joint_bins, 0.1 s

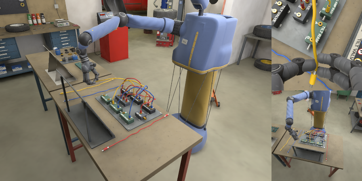R joints 103 19 -121 50 -73 46 99, 997 -205 138, -13 31 -94, 92 39 0, 0, tips 0 -12 158, 15 8 160, -15 10 159. Torso joints 697. Base. Camera 1512 997 830, -52 -68 -51, -80 60 1

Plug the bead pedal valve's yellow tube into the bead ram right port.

134 125 124 128 129 141 129 0 128 130 127 128 127 127 128 127 127 128 128 128 128
